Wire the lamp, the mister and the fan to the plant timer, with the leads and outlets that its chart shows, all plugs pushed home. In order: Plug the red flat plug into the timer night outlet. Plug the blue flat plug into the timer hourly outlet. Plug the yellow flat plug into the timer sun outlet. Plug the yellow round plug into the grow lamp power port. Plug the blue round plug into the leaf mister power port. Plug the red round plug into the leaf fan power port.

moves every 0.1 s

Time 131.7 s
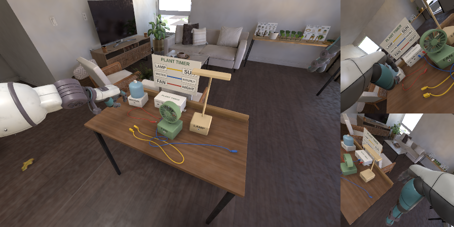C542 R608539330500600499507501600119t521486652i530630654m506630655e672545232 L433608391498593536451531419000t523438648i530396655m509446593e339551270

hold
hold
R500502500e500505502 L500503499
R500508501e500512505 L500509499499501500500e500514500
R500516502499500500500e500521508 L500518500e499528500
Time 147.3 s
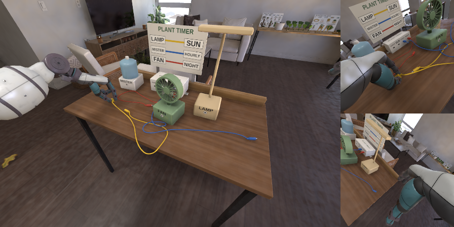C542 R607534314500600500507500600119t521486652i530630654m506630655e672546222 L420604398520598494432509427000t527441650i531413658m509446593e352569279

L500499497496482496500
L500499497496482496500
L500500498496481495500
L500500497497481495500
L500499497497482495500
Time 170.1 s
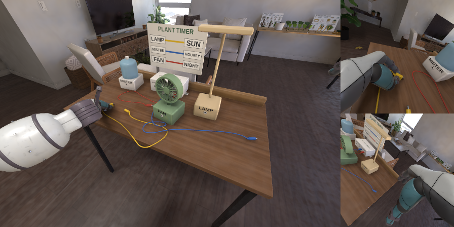C542 R607534314500600500507500600119t521486652i530630654m506630655e672546222 L420615396537563568591490460000t522437647i530413657m509446593e349587262

Lt505487493
Lt506485492
hold
hold
hold
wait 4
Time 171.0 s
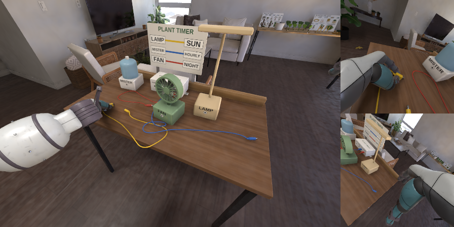C542 R607534314500600500507500600119t521486652i530630654m506630655e672546222 L420615396537563568591490460000t523436647i530412657m509446593e349587262

L500494500e498495502
L501486500e498492504
L507478502498499497500
L513474504495497493500
L518476506492496489500
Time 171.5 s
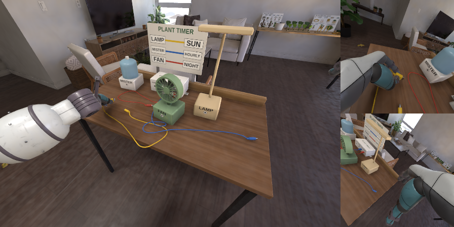C542 R607534314500600500507500600119t521486652i530630654m506630655e672546222 L423606397540564566591482463000t523436646i530412657m509446593e350586266

L519480508490495487500
L521485509489494486500
L522488510489494485500e520504527
L523490510490495485500
L522492511490495485500
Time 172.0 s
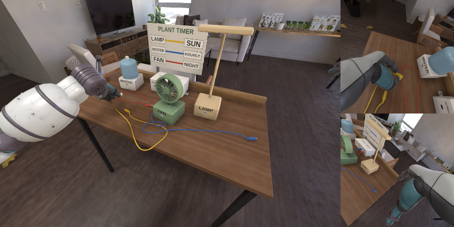C542 R607534314500600500507500600119t521486652i530630654m506630655e672546222 L435599401551563559585453478000t523436646i530412657m509446593e360588279

L522495511489494485500
L522495512489494485500
L523497512489495486500
L522498512490495486500
L522500512490494485500
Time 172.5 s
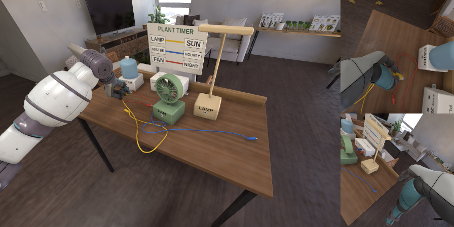C542 R607534314500600500507500600119t521486652i530630654m506630655e672546222 L447597407561559553570429497000t523436646i530412657m509446593e373592291

L521500512490494485500e523504518
L521501512489494485500e522503517
L520501512489494485500
L520502513490495485500
L520504513490495486500
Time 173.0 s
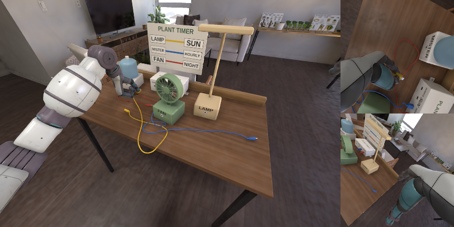C542 R607534314500600500507500600119t521486652i530630654m506630655e672546222 L458597414571550549547414519000t523436646i530412657m509446593e386595300

L520505512490494486500
L520505512490494485500
L520505513490494485500
L520506513490494486500
L524507514492495489500
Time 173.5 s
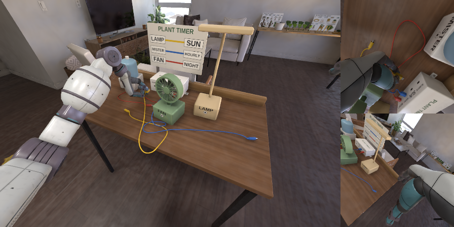C542 R607534314500600500507500600119t521486652i530630654m506630655e672546222 L469600420578540549521411539000t523436646i530412657m509446593e399598306

L527508514495497493500
L527507513
L523506511500499499500
L514503506
L504501502
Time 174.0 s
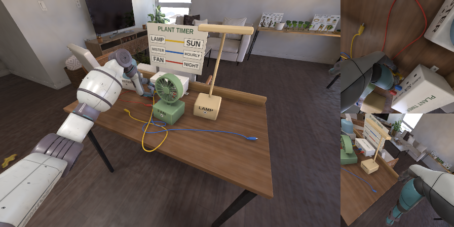C542 R607534314500600500507500600119t521486652i530630654m506630655e671546222 L480603425579538549516411542000t523436646i530412657m509446593e409598310

hold
hold
L505501502500500501500
L509502505
L512502507499500502500
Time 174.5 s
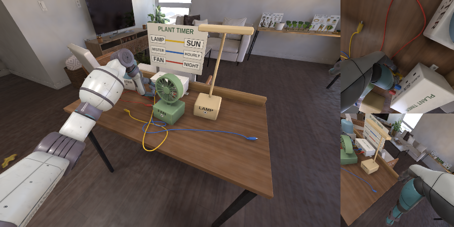C542 R607534314500600500507500600119t521486652i530630654m506630655e672546222 L482603427578538549517411542000t523436646i530412657m509446593e411597311

L510501507
L508500506
L505501505
L502500503
hold
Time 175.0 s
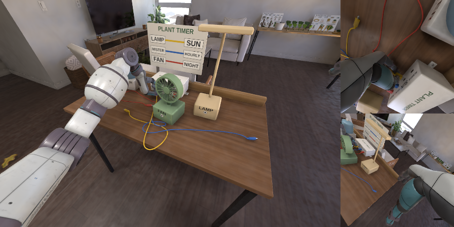C542 R607534314500600500507500600119t521486652i530630654m506630655e672546222 L485603429578540549518412543000t523436646i530412657m509446593e415595314

hold
L500500500
L500500501500500501500
L501500502500500502500
L503500503501500503500
L503501503
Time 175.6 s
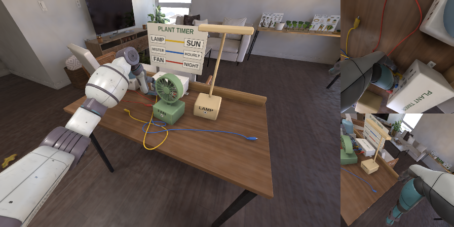C542 R607534314500600500507500600119t521486652i530630654m506630655e672546222 L486603430577541549521412542000t523436646i530412657m509446593e415594315

L502500503e500495502
L501500503501500502500
L502500503501500503500
L502501503500500501500
L502501503499500497500
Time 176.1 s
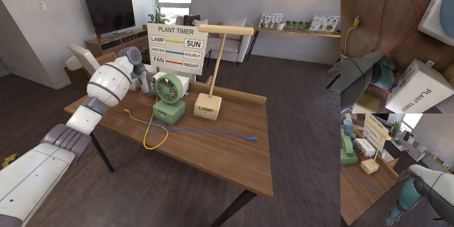C542 R607534314500600500507500600119t521486652i530630654m506630655e672546222 L486604431576543549523412542000t523435646i530411657m509446593e416593316

L501501503499500496500
L501501503499500496500
L501500503500500499500
L502500503501500502500
hold
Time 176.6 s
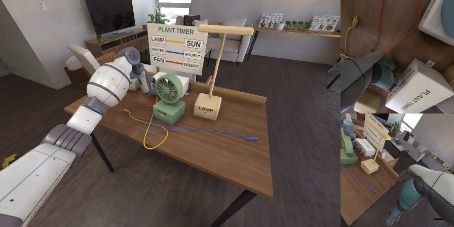C542 R607534314500600500507500600119t521486652i530630654m506630655e672546222 L486604432577542549521412543000t522434645i530411657m509446593e416593316

hold
L502501502
hold
L502501502501500500500
L504501502502497502500
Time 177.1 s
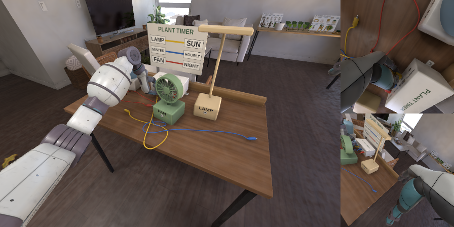C542 R607534314500600500507500600119t521486652i530630654m506630655e672546222 L486604432576542549522412542000t522434645i530411657m509446593e416593316

L506500502502494504500
L506500503499495502500
L504500504495498498500
L501501505495503495500
L500501506497507494500
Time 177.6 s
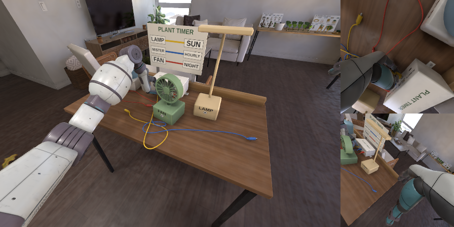C542 R607534314500600500507500600119t521486652i530630654m506630655e672546222 L487603432575544549520414547000t522433645i530410657m509446593e418592317

L499502505500509495500
L499503504504508497500
L501503503507505499500
L503503501508502502500
L505502501507497504500
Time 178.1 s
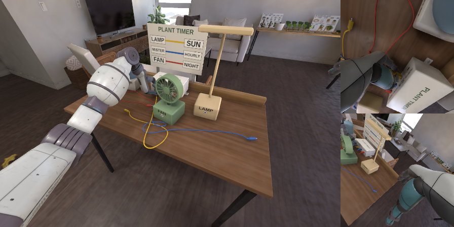C541 R607534314500600500507500600119t521486652i530630654m506630655e672546222 L487604432580539546523410538000t522433645i530410657m509446593e417593316

L506502501504493505500
L507501501500491504500
L507501502497492502500
L506501504495495500500
L504501505495498497500
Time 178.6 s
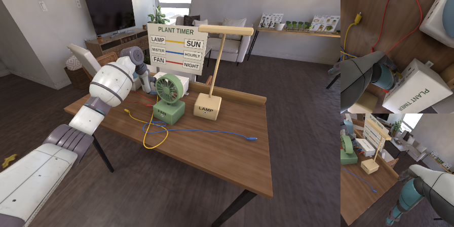C541 R607534314500600500507500600119t521486652i530630654m506630655e672546222 L487603433572544553521413544000t522432644i530410657m509446593e417594316

L503502505498503496500
L501503505501506497500
L502502504502505499500
L503502504
hold
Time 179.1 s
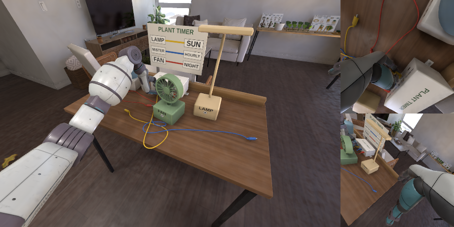C541 R607534314500600500507500600119t521486652i530630654m506630655e672546222 L487604433576543549521412543000t522432644i530409657m509446593e418593317

hold
L502502505500504497500
L501501506500507495500e501494504
L502502505502506497500e498497502
L504503503506502501500
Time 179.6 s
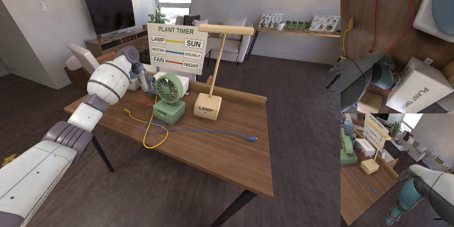C542 R607534314500600500507500600119t521486652i530630654m506630655e672546222 L487603433581540544521411541000t522432644i530409657m509446593e417591317

L506502502506497504500
L507502502504493505500
L508501502501492504500
L508501503498492502500
L506501505495494500500
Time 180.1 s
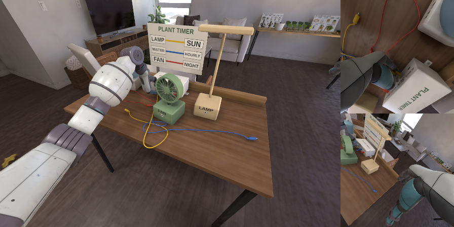C541 R607534314500600500507500600119t521486652i530630654m506630655e672546222 L488603433572544554522412542000t523431644i530409657m509446593e417593316

L505501506493498497500
L503501506494503495500
L501502506497507494500
L501503506501509495500
L501503505505509496500
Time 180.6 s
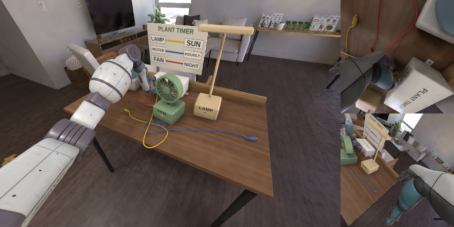C542 R607534314500600500507500600119t521486652i530630654m506630655e672546222 L487603434579542545520413546000t522431644i531409657m509446593e419590319

L501503503506506499500
L503503502506502502500
L504502502503497503500
L505502503500494502500
L504501503499495501500
